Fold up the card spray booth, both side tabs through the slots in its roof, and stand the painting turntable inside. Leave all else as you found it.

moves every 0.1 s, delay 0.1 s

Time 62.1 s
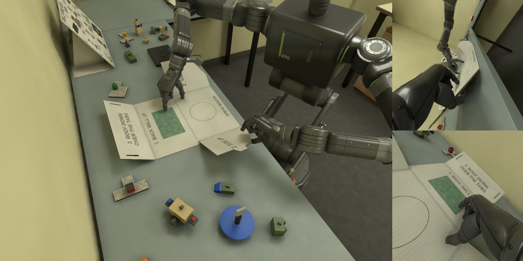C549 R476677442511599491434501425058t515497624i515596625m506544574r490540566l479539559e487618543 L543665389437577511537542417018t515476624i515431625m506457574r490460566l478461559e656642356

L498493504497500499500
L497489507495500498500i500505500
Rt501505501 L496488510494500497500t500496500i500505500
Ri501499500 L495487512492500497500i500505500
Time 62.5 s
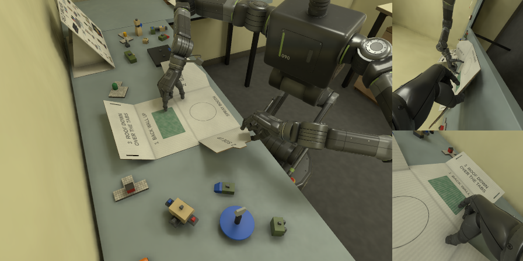C549 R476677442511599491434500425058t515497624i515596626m506544574r490540566l479539559e487618543 L542663391438578508538538415011t515472624i515435625m506457574r490460566l478461559e654638355

L494488513492500496500t500496500i501505500e486477494
L494488514492500496500t500501500i501505500
L494489514492500496500i501505500
Ri500499501 L494491515491500497500i500505500
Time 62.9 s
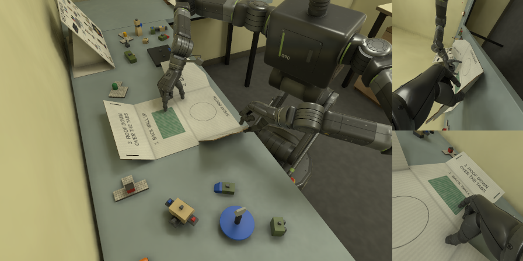C549 R476677442511599491434500425058t515497624i515596625m506544574r490540566l479539559e487618543 L540658396443582499539526412007t515471624i516441626m506457574r490460566l478461559e647629352

L493492515492500497500i500505500
Rt501506501 L493493516492500497500i500505500
Ri501498500 L493494516492500496500t500497500
Rt501506501i500498500 L493495517492500496500t500491498i501505497m500500499r500500499l501500499
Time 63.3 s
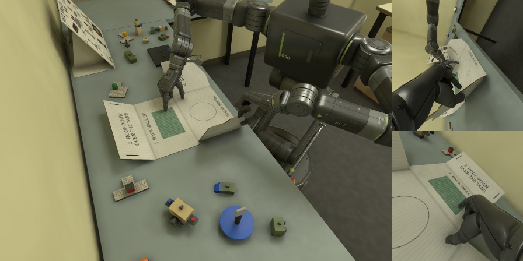C549 R476677442511599491434500425058t515497624i515596626m506544574r490540566l479539559e487618543 L537656401447584489540513410006t515473625i516447626m506457574r490460566l478461559e639622352

Rt500509501i500494501m500500498r500500498l500500498 L493496516492500496500t501484496i502511494m500500497r500500497l501500497
Rt500512501i500490501m500500497r500500497 L494497514493500497500t502478493i503516491
Rt501510501i501492501m500500497l501500497 L495498511495500498500m500500497r500500497
Ri501493501m500500497r500500497 L497500508497500499500m500500497r500500497l500500498
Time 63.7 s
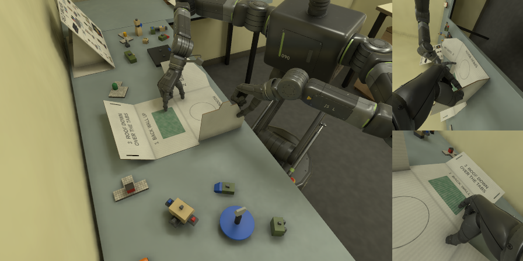C549 R476677442511599491434500425058t514497624i515595626m506544572r490540564l479539558e487618543 L535655407451585480541502409000t515466623i518453623m506457571r490460563l479461557e631617353

Rt501508501i501495501m500500497r500500497l501501498 L499503505i502514493m500500497l500500498
Rt500506501i500497501m500500497l500500498 L500504502m500500497r500500497l501499498
Rt500505501i500498501m500500497r500501498l500501498 L500504501m500500497r500500497l501499498
Rt500504501i500499500m500500499l500501499 L500504500t503484494m500500497l500499498
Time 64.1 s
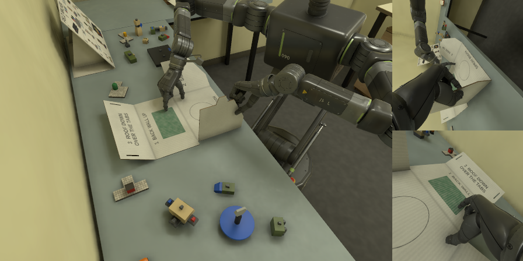C549 R476677442510599491434500425057t514497624i515595626m506544568r490540561l479540555e487618543 L534655409451584478541500409000t514465623i517453623m506456568r490460560l479460554e629617353

Rt501506501i501497500r500501500
Rt501510501i501493501 Lm500500497r500499498l500499498
Rt501511501i501492501m500501498r499501498l500500499
Rt501510501i501493501m500500497l500501498
Rt501509501i500494501 Lm500499499r499499499l500499499
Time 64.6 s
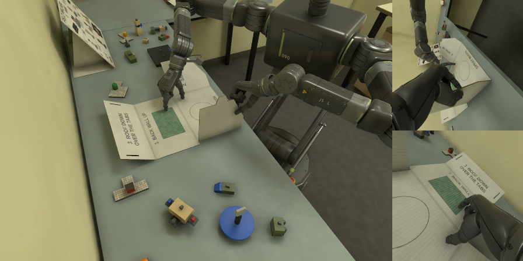C549 R476677442511599491434500425057t514497624i515594626m506544567r490541559l479541554e487618543 L534655409451584478541500409000t514465623i517453623m506456564r490459557l479459552e629617353

Rt501508501i500495501m500500498r500501499
R500504501t501506501i500497501m500501500
R499496500m500500501r500500501l501499501e500496501 Lr500498499
R495484497t500507501i500495501e500493499 Le500498500
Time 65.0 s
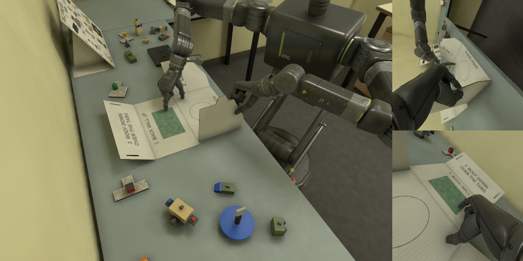C549 R476677442511599491434501425054t515501625i515594627m506545565r490542558l478541553e487617543 L534655409451584478541500409000t514465623i517453623m506455563r490458556l478458551e629617353

R489470492498502500500t500507500i500493500r500501500l500499500e499491497
R479463485497504500500t500495499i500504498m500500506r500499504l500499503e496490490
R470467477496507499500e492489481
R462471471496509498500i500507499m500500506r500499503
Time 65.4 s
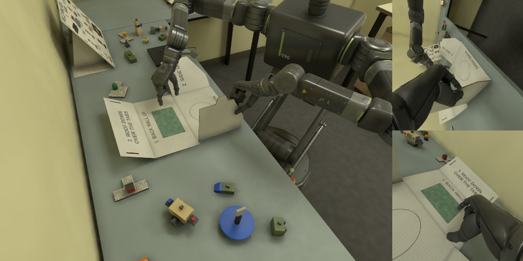C549 R468665436511599487430498428053t515501625i515593625m506544570r490541562l478540555e485613539 L534655409451584478541500409000t514465623i517453623m506455563r490457556l478458551e629616353

R461475470496509498500m500500504r500500502l500500502
R475483481497506499500r500500502
Rr500500502l500500502
Rr500500502
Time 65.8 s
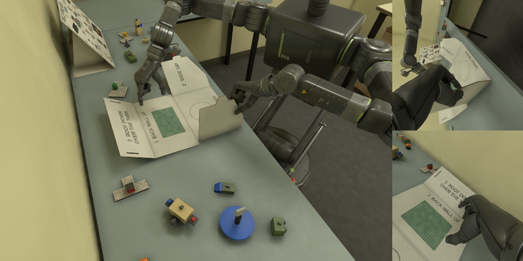C549 R458658428512598483424498435057t515498624i515596625m506544574r490541564l478540558e483611531 L534655409451585478541500409000t515465623i517453623m506455563r490457556l478458551e629616353

Rr500500502
Rl501500501
R501499500r500499501 L501499500500500500500
hold
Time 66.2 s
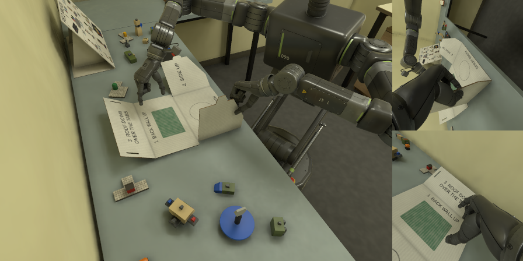C549 R458658428512598482424497435057t515498624i515596625m506544574r490541566l479540559e483611531 L534655409451585478541500409000t515465623i517453623m506455563r490457556l478458551e629616353

Rl500499501
hold
hold
R499497498
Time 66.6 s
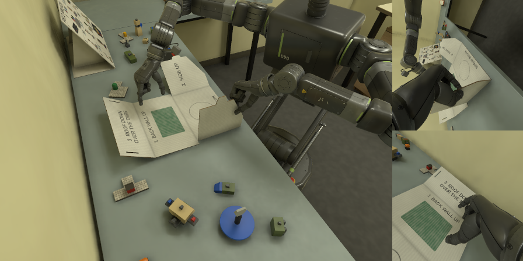C549 R458658428512598482424497435057t515498624i515596625m506544574r490540566l478539560e483611531 L534655409451585478541500409000t515465623i517452623m506455563r490457556l478458551e629616353

R497496496500501500500
R496495495499502500500
R494495493499502500500
R481488485498505499500
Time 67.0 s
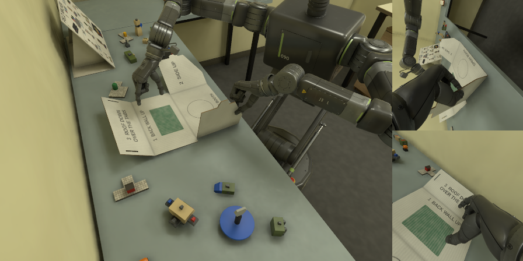C549 R456657426512598481423497436057t515498624i515596625m506544574r490540566l478539560e482611529 L534655409451585478541500409000t516465623i517453623m506455563r490457556l478458551e629616353

R467482475496508498500
R460482469495509498500
R459488468495509499500e495494460
R462499471496507499500
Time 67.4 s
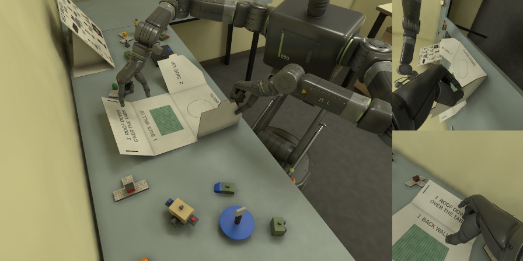C549 R441651415512596475416496445057t515498624i515596625m506544574r490540566l478539560e480609516 L534655409451585478541500409000t516465623i517453623m506455563r490457556l478458551e629616353

R465509473497506500500
R475521480498504500500
R484527486498503501500
R494528495499502501500
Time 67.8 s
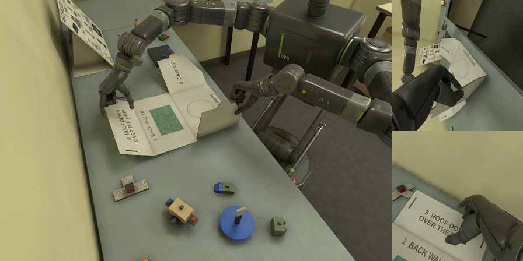C549 R430658406511595471413495451057t515498624i515596625m506544574r490540566l478539560e480612504 L534655409451585478541500409000t516465623i517453623m506455563r490457556l478458551e629616353

R502524500
R509512504
R514499506
R516487507
